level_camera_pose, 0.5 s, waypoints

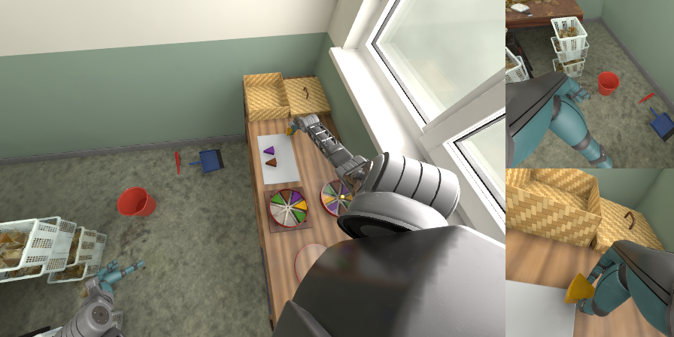R 234 862 661, -20 98 1, 18 3 98, 17, tips 15 24 125, 15 67 126, 7 44 68, -10 41 60. L -424 679 -33, 23 81 55, 96 -29 2, 96, tips 15 12 123, 21 -106 124, 4 -106 125, -13 -107 122. Base. Camera 909, 0 90 43, 100 0 0
R558716415480598501518503598017t500500500i500500500m500500500r500500500 L394670242523581555596471502096t500500500i500500500m500500500r500500500 B500500500

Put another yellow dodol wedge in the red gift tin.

R553704396484599499512503599002t500506499i500494499m500500499r500501499
